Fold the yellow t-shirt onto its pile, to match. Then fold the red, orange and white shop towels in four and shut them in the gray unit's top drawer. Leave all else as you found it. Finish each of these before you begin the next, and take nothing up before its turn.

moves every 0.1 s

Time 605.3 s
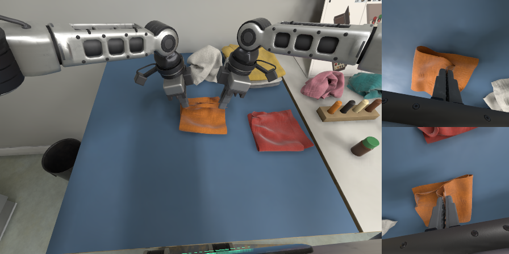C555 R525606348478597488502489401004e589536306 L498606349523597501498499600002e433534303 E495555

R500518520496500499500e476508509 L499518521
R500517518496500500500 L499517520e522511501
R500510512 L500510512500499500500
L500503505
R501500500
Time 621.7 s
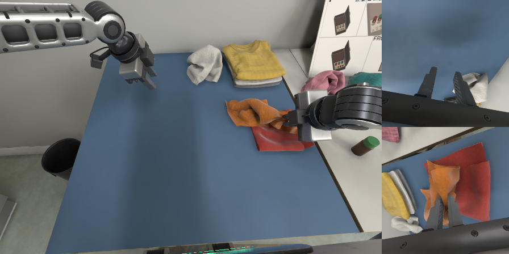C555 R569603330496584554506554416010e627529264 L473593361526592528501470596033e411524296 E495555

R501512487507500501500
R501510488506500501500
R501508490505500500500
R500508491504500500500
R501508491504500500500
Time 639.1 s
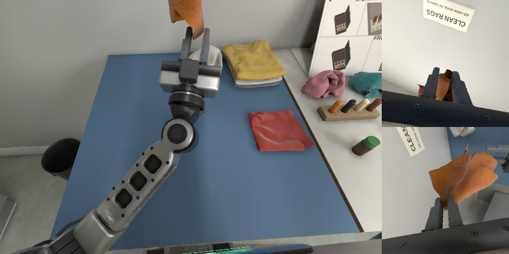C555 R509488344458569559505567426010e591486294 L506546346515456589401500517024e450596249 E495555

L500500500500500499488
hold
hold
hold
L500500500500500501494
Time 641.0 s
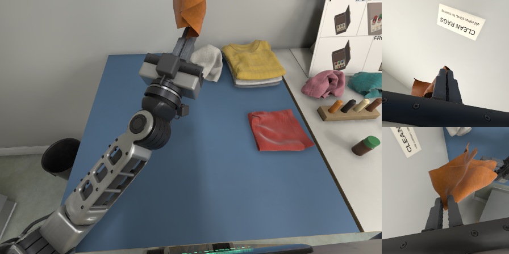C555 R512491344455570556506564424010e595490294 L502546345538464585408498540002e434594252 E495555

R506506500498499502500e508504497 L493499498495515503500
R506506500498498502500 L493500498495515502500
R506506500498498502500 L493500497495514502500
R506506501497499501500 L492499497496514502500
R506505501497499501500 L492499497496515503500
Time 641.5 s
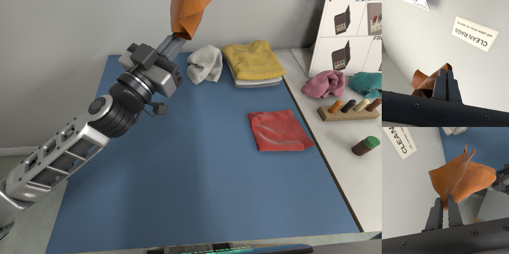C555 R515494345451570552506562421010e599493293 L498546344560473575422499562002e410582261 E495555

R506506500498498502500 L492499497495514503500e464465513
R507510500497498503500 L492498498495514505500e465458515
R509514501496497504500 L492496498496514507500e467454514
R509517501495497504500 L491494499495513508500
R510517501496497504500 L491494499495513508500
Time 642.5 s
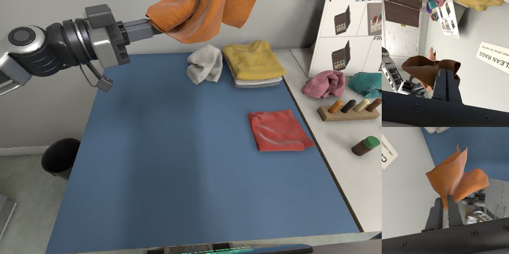C555 R524509345438570536506550414010e609507290 L489541342592502539461498592002e386543270 E495555

R509517500495497504500 L491493498495513508500e501491506
R505521500495497505500 L495489499495508511500e500480508
R502524500494497506500 L498484499495503514500e498467508
R501526499494497506500 L499481499495499516500
R500526499494497506500 L499481499495499516500
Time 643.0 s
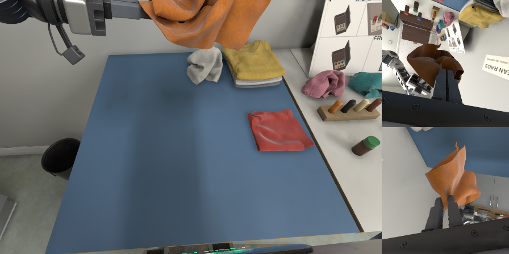C555 R526520345430566526506542409010e614515287 L486534341593526527471500596002e386530274 E495555

R500527499493497507500 L499481500495499516500
R500527499493497507500e505512495 L499481500495499516500
R500526499494497507500 L499481500495499516500
R500524499494497506500 L498481500496498515500
R496523499494498506500 L501482500497496514500
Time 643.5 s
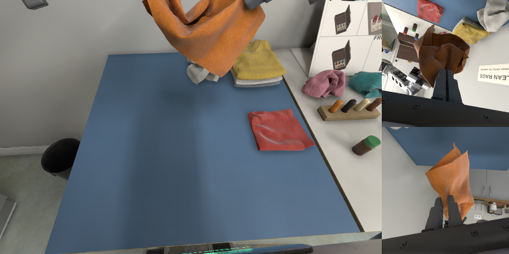C555 R526534345421559514507532405010e616522285 L485524341580553526469500595002e390512279 E495555

R491520499495499505500 L503485500498494514500e513466504
R488518498495499505500 L505486501499492513500e514467503
R488517498495498505500 L505486500500492513500
R488518499495498505500 L505487500500493513500
R488517499495499505500 L505486501499493513500
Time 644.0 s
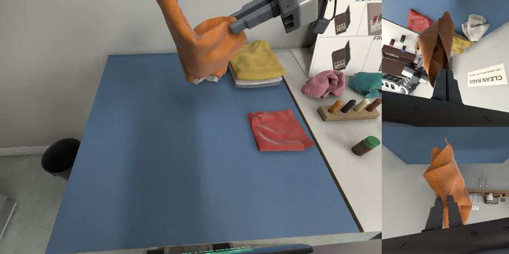C555 R521544344415552506507523403010e614528287 L487516341561572534458493590002e398496281 E495555

R488517498495499505500 L505486501499492513500
R489517499495499505500 L505486500500492513500
R489518499495499505500 L505485499500493512500
R489516499495499505510 L504486500499493512500
R493511499496499504500 L502492500499495508500
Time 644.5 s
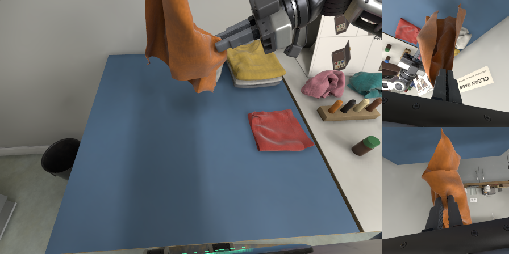C555 R514553343410544500507514401014e612534290 L490509342537584540448483584002e411483282 E495555

R498506500498500503526
R499503500499500502500
R502503500499500502500 L500500500
R511506499498501504500
R522509499496502506497
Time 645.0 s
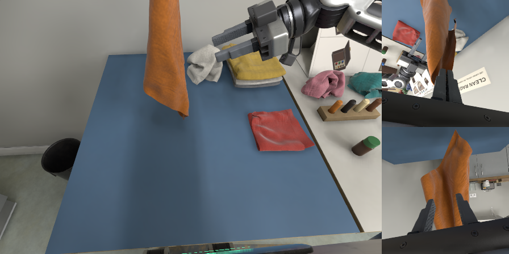C555 R516556343408539499506511401040e612537288 L490508341535585540447482583002e413482282 E495555

R526510499496503507500e512504484
R527510499496503507500
R526510499496503507500
R526510499495503507497e508513483
R527510499496503507500e506517483
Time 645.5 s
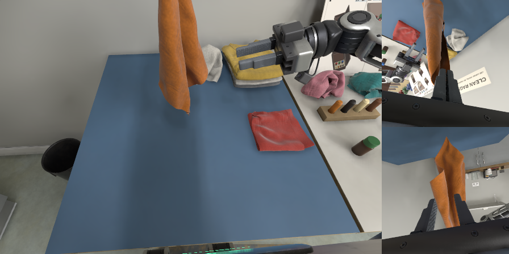C555 R530561343404527502499504400034e618541279 L490508341535585540447482583002e412482282 E495555

R525510499496503507500e504516485
R516506500e502509491
hold
R500500500
hold
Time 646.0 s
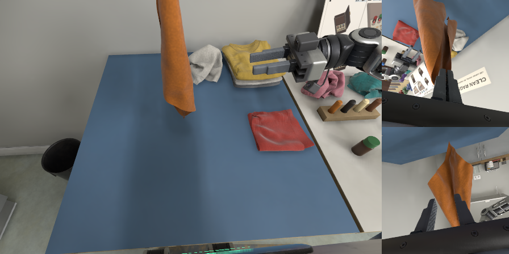C555 R537564342402521503497500400034e619546275 L490508341535585540448482583002e413482282 E495555

hold
hold
hold
hold
hold
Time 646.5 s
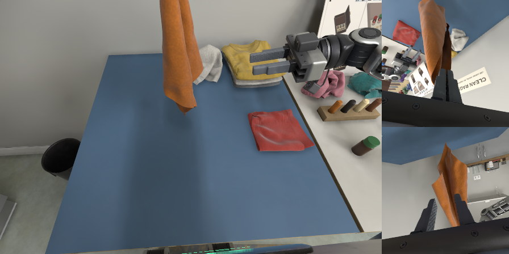C555 R537564342402521503497500400034e619546275 L490508341535585540448482583002e412482282 E495555

hold
hold
hold
hold
hold
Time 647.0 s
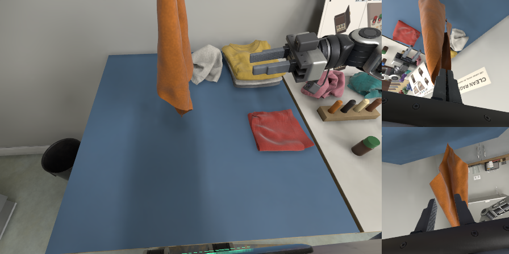C555 R537564342402521503497500400034e619546275 L490508341535585540447482583002e412482282 E495555

hold
hold
hold
hold
hold
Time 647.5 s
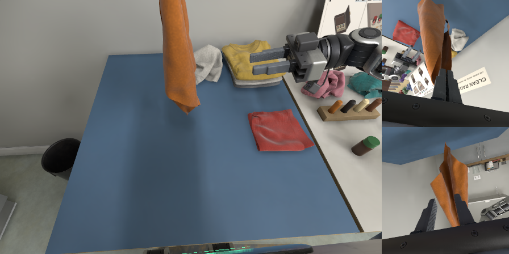C555 R537564342402521503497500400034e619546275 L490508341535585540448482583002e412482282 E495555

hold
hold
hold
hold
hold
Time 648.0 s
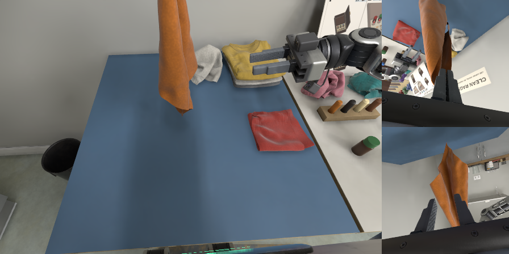C555 R537564342402521503497500400034e619546275 L490508341535585540448482583002e412482282 E495555

hold
hold
hold
hold
hold
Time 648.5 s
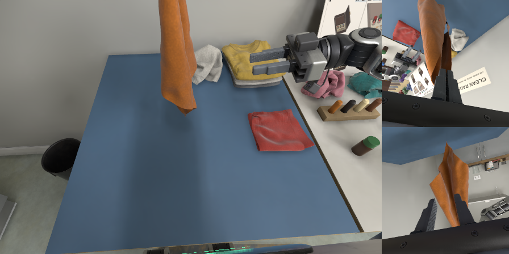C555 R537564342402521503497500400034e619546275 L490508341535585540448482583002e412482282 E495555

hold
hold
hold
hold
hold
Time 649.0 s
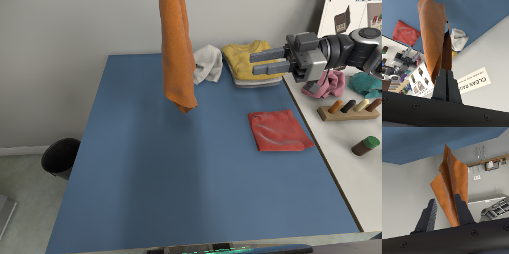C555 R537564342402521503497500400034e619546275 L490508341535585540448482583002e412482282 E495555

hold
hold
hold
hold
hold
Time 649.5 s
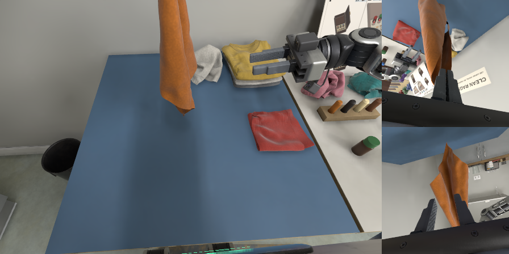C555 R537564342402521503497500400034e619546275 L490508341535585540448482583002e412482282 E495555

hold
hold
hold
hold
hold
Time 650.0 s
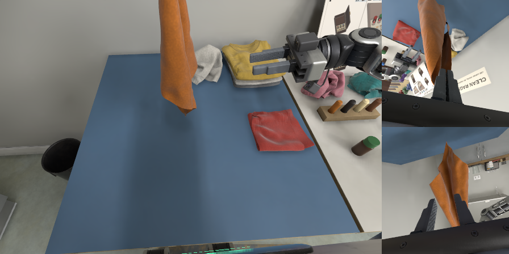C555 R537564342402521503497500400034e619546275 L490508341535585540448482583002e412482282 E495555

hold
hold
hold
hold
hold
hold
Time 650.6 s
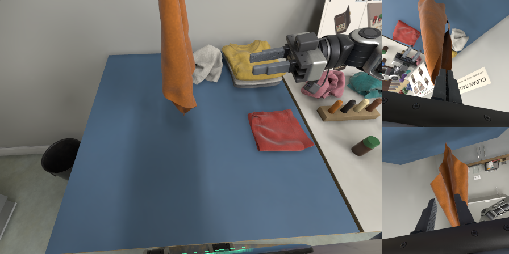C555 R537564342402521503497500400034e619546275 L490508341535585540448482583002e412482282 E495555

hold
hold
hold
hold
hold
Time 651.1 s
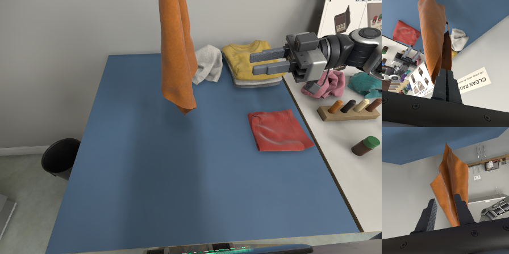C555 R537564342402521503497500400034e619546275 L490508341535585540448482583002e412482282 E495555

hold
hold
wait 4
L500500500501501500500
R499501500e498506500 L500500500501503501500
R499501500500499500500e497508500 L500500500502504502500
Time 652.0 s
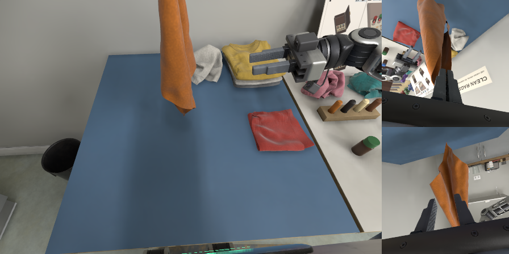C555 R536564342402521503497500400034e619546275 L490508342535585540450481584002e412482282 E495555

Re497507500 L500500500502505503500
R500500500500499501500 L500500499503506503500
R499501499 L500499499503507503500
R499501499500499500500e498506500 L500500499503508504500
R500501499500498500500 L500500500504509505500
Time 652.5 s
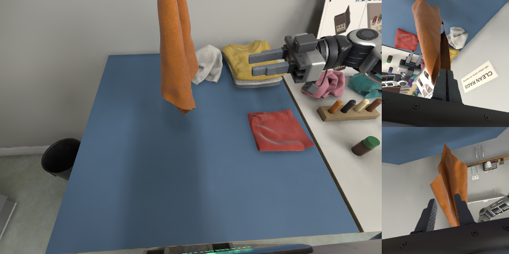C555 R536565342402521501499500400034e618549275 L490508341535585540463473589002e412483283 E495555

R500501499500498501500 L500500499504510505500e500499499
R499501499500498501500 L500500499504511505500
R499502499 L500500499505512506500
R499502500500498500500 L500500499506513506500
R499502500499497501500 L501500498506514506500
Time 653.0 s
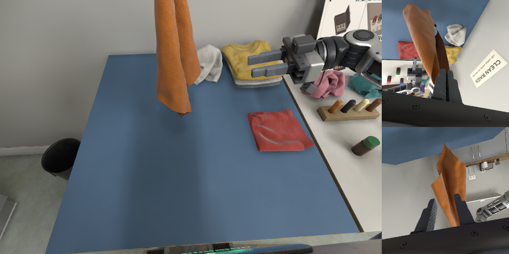C555 R536565342402519497503500400034e616551276 L490508341535584541486462591002e412483283 E495555

R499501499 L500500499506515507500
R499501499500498501500 L500500499506515508500
R500502499500497500500 L500500499506516508500
R499502499500497501500 L500500498506516507500e499500499
R499502499500498501500 L500500499506516507500
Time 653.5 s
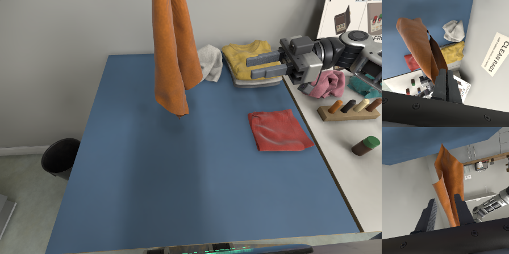C555 R535566341402518493507499400034e615552278 L490508340535585540517452586002e412484284 E495555

R499501499500498501500 L500500498507516508500
R499501499500497500500 L500500498507516508500
R499502499500497500500 L500500499507516508500
R499502499500498501500 L500500499506516507500
R499502499500498501500 L501500499506516507500
